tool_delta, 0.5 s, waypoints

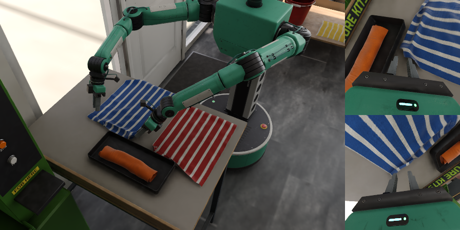R -367 1069 1003, -13 90 -41, 50 -30 -82, 30. L -153 1100 866, -66 74 -10, 25 35 91, 26. Base. Camera 1941, 0 75 66, 100 0 0

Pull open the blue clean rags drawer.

R496502500500500500500 L500500500500500500500 B500500500
